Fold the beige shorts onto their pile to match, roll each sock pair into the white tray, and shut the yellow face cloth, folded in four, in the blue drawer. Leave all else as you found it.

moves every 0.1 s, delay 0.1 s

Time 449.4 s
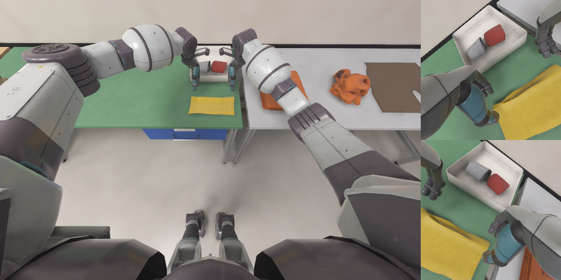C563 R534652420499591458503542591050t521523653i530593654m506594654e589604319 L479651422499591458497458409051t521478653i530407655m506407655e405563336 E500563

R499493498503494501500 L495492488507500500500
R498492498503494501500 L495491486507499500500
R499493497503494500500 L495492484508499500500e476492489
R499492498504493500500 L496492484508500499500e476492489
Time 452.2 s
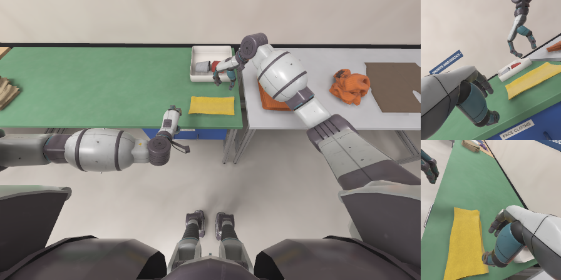C563 R521641409505600497416506553055t521520653i530596654m506596654e605606310 L460651356501582557499557418050t521477653i530407655m506407655e352581284 E500563

R492502496500489502500 L496521477509500500500t500498500i500502500m500501500e504519489
R492503496500489501500 L495525477509500500500t500502500i500499500e505519490
R492505496500490501500 L495529478508500500500e507521491
R492504496500491502500 L496530481508500500500e509522493
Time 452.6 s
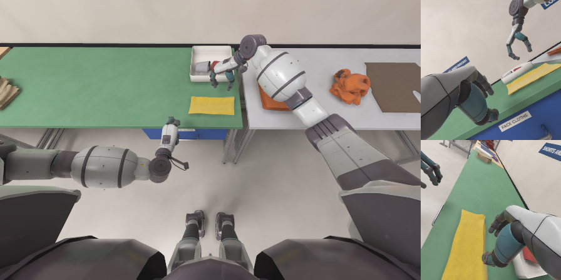C563 R517642407503600499408503539055t521520653i530596654m506596654e603606310 L458659346501573568499568427042t522472653i530411654m506409654e353588279 E500563

R492505496500491502500 L498531484508500500500e512523495
R492506496500491501500 L498531488508499501500e513523496
R492505498500491501500 L499530493507499501500e514521498
R492506497500491501500 L499530496505500500500e514519500
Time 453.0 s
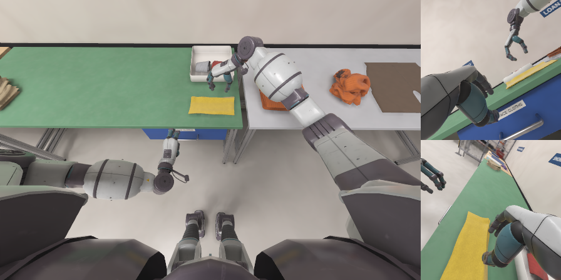C563 R514644405501600500403501526055t521520653i530596654m506596654e601607311 L456671339501565576499576435045t522475653i530410654m506409655e357597276 E500563

R493506497500492501500 L500529500504500500500e513517501
R493506497500493501500 L500529503e513516501
R493505498500493501500 L501527506502500500500e514515503
R494505498500493501500 L500526507502500500500e513514503
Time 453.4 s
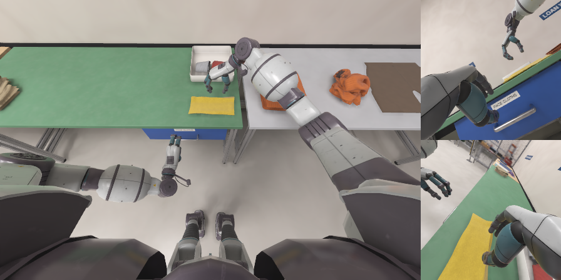C563 R511646404499600500401499514055t521520653i530596654m506596654e598607312 L456683339501560580499580440045t522475653i530410654m506409655e363605277 E500563

R495505498500494501500 L500526507e513514503
R495504498500495501500 L500522507501500500500e512512502
L500512505e508506501
Le503502500
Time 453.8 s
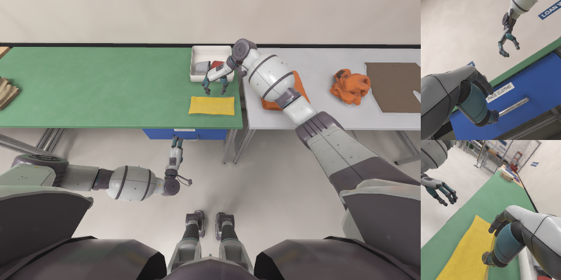C563 R508648403498600500400498505055t521520653i530596654m506596654e596607313 L456693342501557582499582443045t522475653i530410654m506409655e369610277 E500563

L500500499
R500502499
hold
hold
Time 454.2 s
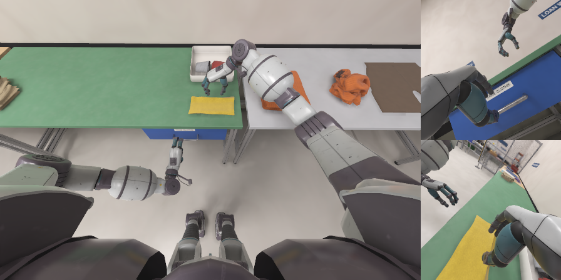C563 R508649403498600500400498505055t521520653i530596654m506596654e596607314 L456694342501557582499582443045t522475653i530410654m506409655e369611278 E500563

R500500501
L500500501
hold
hold
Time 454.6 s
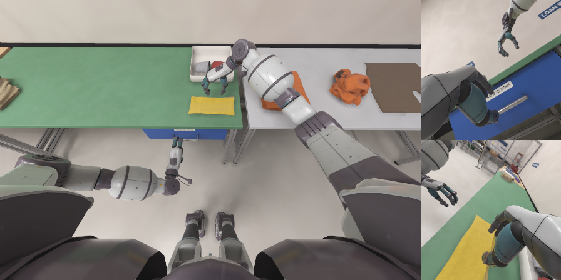C563 R508648403498600500400498505055t521520653i530596654m506596654e595607314 L456694343501557582499582443045t522475653i530410654m506409655e369611278 E500563

hold
L501502500501500500500t500499501m500502500
L502504500503500500500t500496501i500504501m500505500
L503506500504500500500m500504500
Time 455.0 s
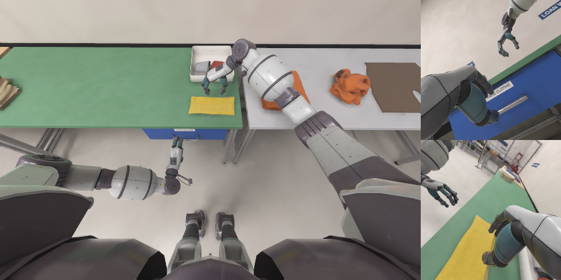C563 R508648403498600500400498505055t521520653i530596654m506596654e596607314 L456695343501557582499582443044t522474653i530410654m506410655e369611278 E500563

L502507501504499500500t500499500i501500500m500501500
L502507503505499500500t500493499i500503499m500502499
L503508504505500500500t500499500i500501500m500501500
L503509505505500500500
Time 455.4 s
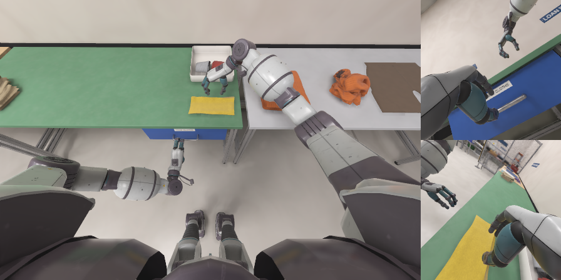C563 R508648403498600500400498505055t521520653i530596654m506596654e595607314 L457697344501551586500586449035t522469653i530413654m506414654e373615278 E500563

L502509506505500500500
L502510508506500500500
L501510509506500500500e516510505
L502510510506500500500
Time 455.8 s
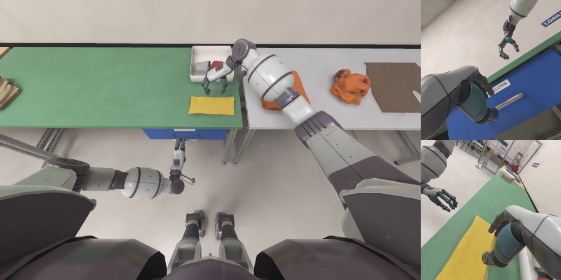C563 R508648403498600500400498505055t521520653i530596654m506596654e596607314 L458701347501544590500590456036t522470654i530414655m506414655e379619278 E500563

L501509511505500500500
L501509511503500500500
L500508513
L501507516
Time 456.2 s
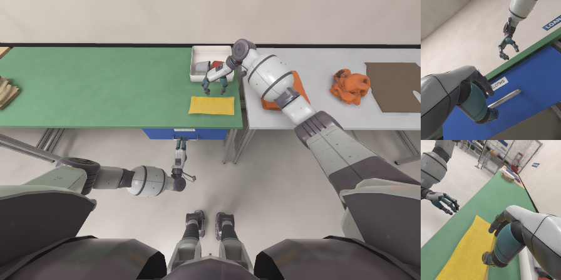C563 R508648403498600500400498505055t521520653i530596654m506596654e595607314 L459704352501538593500593462036t522470654i530414655m506414655e385623280 E500563

L500507517500500500500
L500506516
L500505513
L501502508
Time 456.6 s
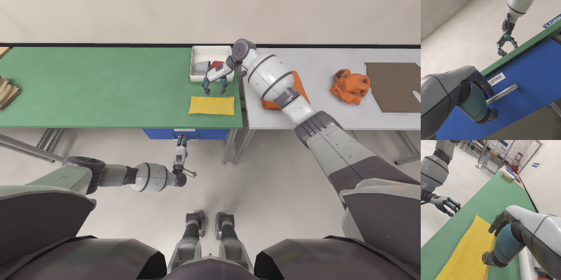C563 R508648403498600500400498505055t521520653i530596654m506596654e595607314 L459707358501537593500593463036t522470654i530414655m506414655e388625281 E500563

hold
hold
L499500500t500498500i500503500m500502500
Lt500496499i500503499m500501499
Lt500490498i500507498m500503499
